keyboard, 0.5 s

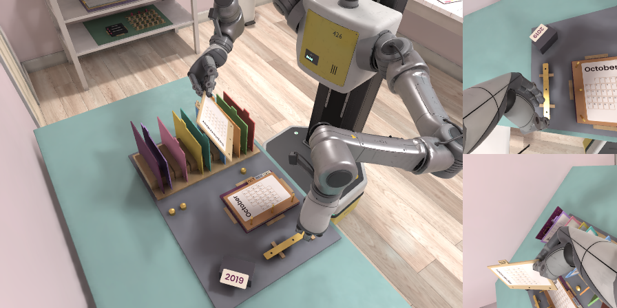R -59 572 717, 19 21 -96, -81 58 -3, 0, tips 18 45 133, 18 57 135, 7 49 68, -11 46 60. L 203 759 471, 24 83 50, 34 -56 76, 32, tips 15 -27 134, 25 -75 135, 7 -75 135, -11 -44 71. Base. Camera 853, 0 75 67, 100 -1 0

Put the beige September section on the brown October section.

R> d98 f50 s29 k4 e18 l21
